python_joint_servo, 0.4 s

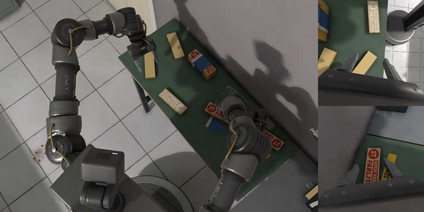R joints 102 -7 -140 69 -80 7 54, 628 -220 41, 19 -61 -77, -95 -30 0, 72. L joints 113 42 -135 81 -54 45 -158, 553 356 91, -15 -39 -91, -94 35 0, 72. Torso joints 613. Base. Camera 123 -219 1400, 22 29 -93, 65 -76 -9
right.servo_j([1.776, -0.129, -2.436, 1.199, -1.388, 0.124, 0.940])
right.gripper.move(0.072)
left.servo_j([1.978, 0.731, -2.359, 1.416, -0.940, 0.780, -2.752])
left.gripper.move(0.072)
torso.move(0.613)
base.move(0.000, 0.000, 0.000)

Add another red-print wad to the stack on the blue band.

right.servo_j([1.728, -0.142, -2.453, 1.167, -1.377, 0.097, 0.952])
left.servo_j([1.979, 0.732, -2.358, 1.418, -0.940, 0.779, -2.751])
